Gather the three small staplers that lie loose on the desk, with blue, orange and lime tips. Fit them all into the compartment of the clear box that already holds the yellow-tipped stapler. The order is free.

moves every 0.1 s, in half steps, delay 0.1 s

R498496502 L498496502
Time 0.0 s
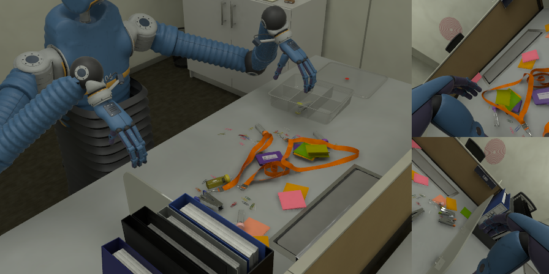C535 R439686507500600500571500430116t515473639i523611642m506611642r489611637e321700501 L570697617500600500429500570116t515527639i523389642m506389642r489388637e546726724

hold
Rr500488501
R500498502r499450491
Ri501500500r500427464
Rr502438437
Rr502471445
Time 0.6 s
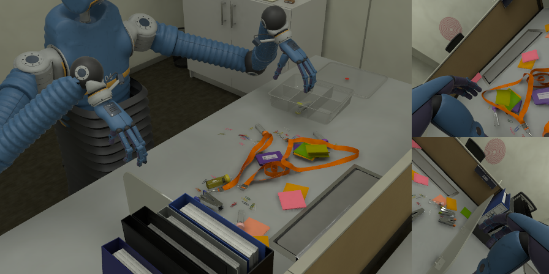C535 R439686507500600500571500429116t515473639i523611642m506611642r489561627e321700501 L570697617500600500429500570116t515527639i523389642m506389642r489388637e546726724

Rr502494470
Rr501500491
hold
hold
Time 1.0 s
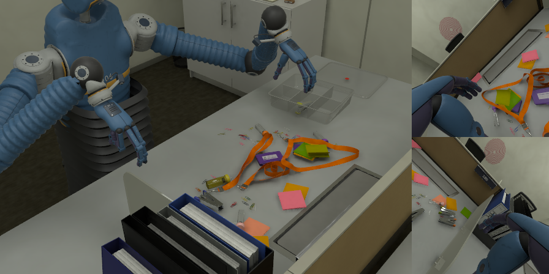C535 R439686507500600500571500429116t515473639i524611642m506611642r491531572e321700501 L570697617500600500429500570116t515527639i523389642m506389642r489388637e546726724

Lr500512501
Lr499550491
Li501500500r500573464
Lr502562437
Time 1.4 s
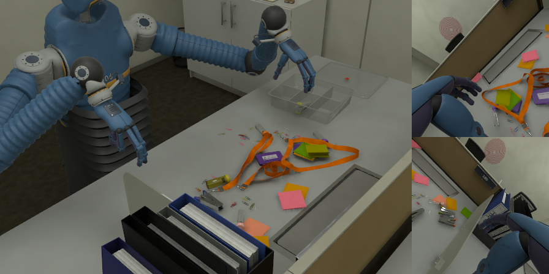C535 R439686507500600500571500430116t515473639i524611642m506611642r491532571e321700501 L570697617500600500429500570116t515527639i523389642m506389642r489423634e546726724

Lr502529445
Lr502506470
Lr501500491
hold
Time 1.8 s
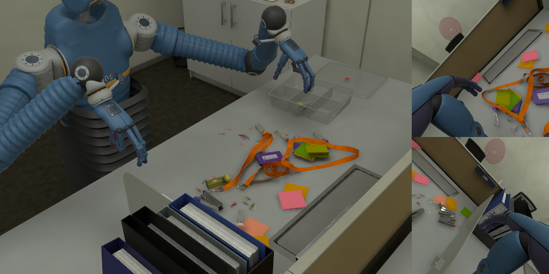C535 R439686507500600500571500430116t515473639i524611642m506611642r491532571e321700501 L570697617500600500429500570116t515527639i524389642m506389642r491469572e546726724

R508498502500504500500t500504501i500496500m500496500 L502498509498500498500
R522502504500512500500t500507502i500493500m500493500e523494496 L509498518497500495500
R548508507498526500500t500510502i500490500m500490500e542470492 L521502537491498492500
R573512510498542500500t500511502i500490500m500489500e565442488 L534508557486496487500
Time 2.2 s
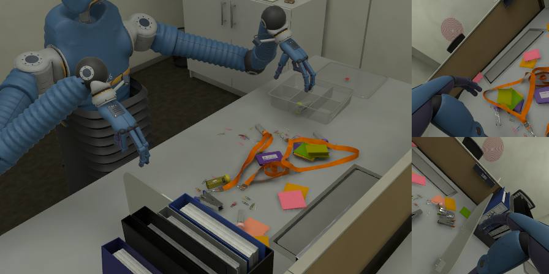C535 R441687507500600500568500427116t515476639i524607642m506607642r491532571e323700501 L571697618501600499429501570116t515527639i524389642m506389642r491468571e546727727

R594522510498556500500t500509504i500490500m500489500e588424488 L544520578483496482500
R604528510496566499500t500510502i500490500m500489500e605414494 L552528587481496480500
R597530506496564499500t500511500i500489500m500489500e607414502 L550532587481496480500
R578526505496556499500t500511499i500489500m500489500e598426509 L544532578483496482500
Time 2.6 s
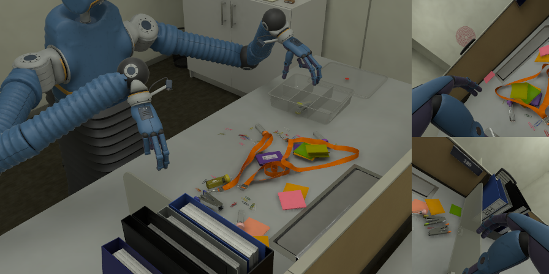C535 R462693509499600499530499405085t515491644i524592642m506592642r491532571e340685499 L582702634515598487428520567116t515527639i524389642m506389642r491468571e541731748

R563524500496552497500i500489500m500489500e588444511 L536534568487496485500e454502613
R553528498498548498500t500502500i500489500m500489500e581456514 L531538559487496485500e454500603
R547526497498544500500t500503498i500489500m500489500e575460514 L532538555489498486500e452518582
R543522498498542500500t500505498i500489500m500489500e570452518 L532540555489498486500e443566544
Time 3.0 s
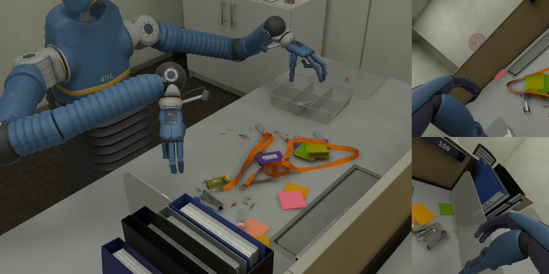C535 R475699509499600498494498400065t515497644i524578642m506577642r491532571e357671501 L590710648526594477430535562116t515527639i524389642m506389642r491468571e530731773

R541526498498544500500t500505500i500495500m500495500e569442523 L532544555488496488500e435604512
R546536495498554500500t500507501i500496500m500496500e581430532 L535554560487496485500e424608512
R551544491498566500500t500509501i500498500e596428543 L537558564487496485500
R545550488498572500500t500510501e603440548 L529550552490496488500
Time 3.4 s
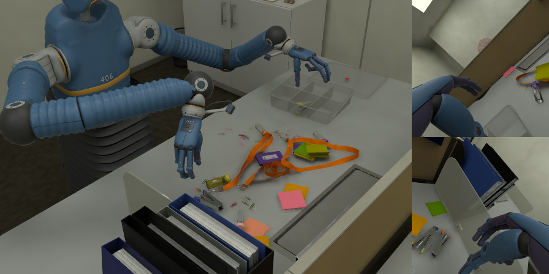C535 R484705508499600497464497407052t515503643i524570642m506570642r491532571e372659506 L598719658535589470432546558116t515527639i524389642m506389642r491468571e517748780

R538552485496574499500t500502501i500498500m500498500e596456549 L518528532494498491500
R526556481496574497500t500505501i499496499m500497499r500500498e591478544 L506508513
R518562481496574497500t500502500i499500500m501500500r500500499e583488543
R506566479498574500500i500501500m500501500r500500501e578494541 L496498499
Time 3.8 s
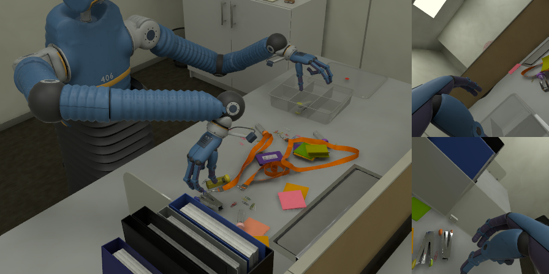C535 R493717505497600496421496438041t515511645i524567642m506567642r491532570e391649516 L603727666541585466435553554116t515527639i524389642m506389642r491468571e507756784

R500566478498572500500t500499499r500500501e566502537
R493564474498570498500t500503500i500498499m500498499r500500499e548518524
R485562473498566500500t500502500i500501500m500501500r500500499e533542508
R480550476498556500500i500501500m500501500r500500501e517550497
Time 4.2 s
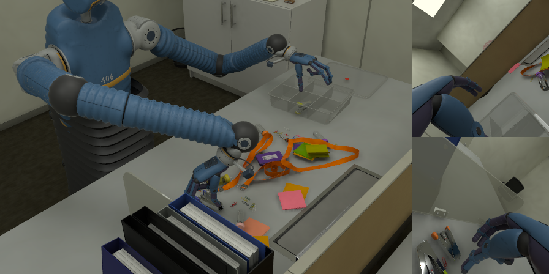C535 R493733500496600497400496493037t515514644i523566642m506567641r491532570e402648522 L603727666541585466435553554116t515527639i524389642m506389642r491468571e507757784

R481542482498540500500r500500501 L496496501
R488522489498524500500
R493506497500510498500
hold
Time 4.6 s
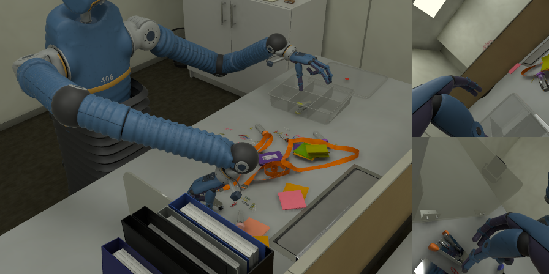C535 R491741496495600496402496519038t515515644i523568642m506568642r491531571e403656521 L602727666541585466435553554116t515527639i524389642m506389642r491468571e507757785

R496498499
hold
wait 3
L496494499
R496494501 L494492499
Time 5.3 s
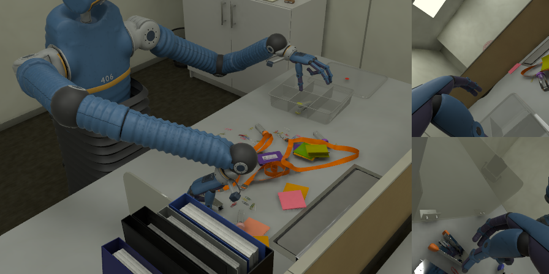C535 R491741496496600497402496519038t515515644i524568642m506568642r491531571e403656520 L602727666541585466435553554116t515527639i524389642m506389642r491468571e507757784

R494494501 L494490499
L496492501
hold
hold
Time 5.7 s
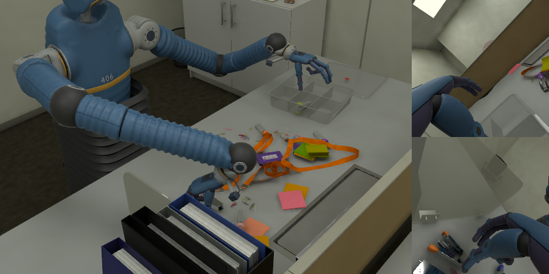C535 R490741496496600497402496519038t515515644i524568642m506568642r491531571e402656520 L602726666541585466435553554116t515527639i524389642m506389642r491468571e507757784

hold
R498498502 L496504499
R498502502 L494516501500498500500
R496506501 L494530501
R496512501500502500500 L494540501498498500500
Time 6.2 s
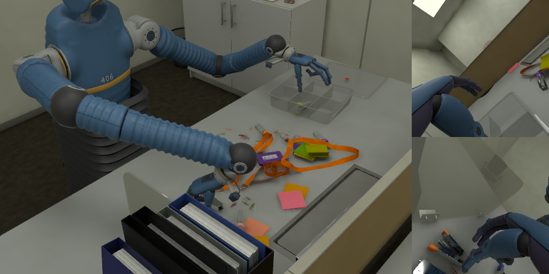C535 R490741496496600497402496519038t515515644i524568642m506568642r491531571e402656520 L602729666541585467434553554116t515527639i524389642m506389642r491468571e506758784

R495518503 L494546499
R495522503 L496548499
R496522501 L498546500
R496522501 L500542500
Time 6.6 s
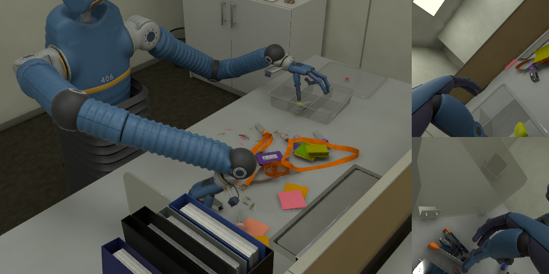C535 R490745497495600497402496520038t515515644i524568642m506568642r491531571e402658520 L601738666541585466434553553116t515527639i524389642m506389642r491468571e501764784

R496524501 L505528495
R496524499 L510514490
R498520500 L515502485
R498514500 L518498483
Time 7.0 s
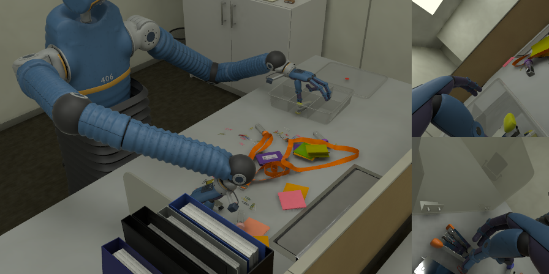C535 R489752497495600497402496520038t515515644i524568642m506568642r491531571e403661519 L603746664541585466434553553116t515527639i524389642m506389642r491468571e499767783

R498508500 L519494485
R496504499 L517494485
L518496483
R498498502 L517496485
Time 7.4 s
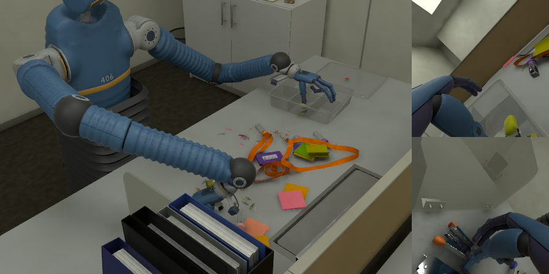C535 R490754497495600497402496520038t515515644i524568642m506568642r491531571e403663519 L607746661541585466434553553116t515527639i524389642m506389642r491468571e502766780

R498498502 L512496488
L508496491
hold
hold
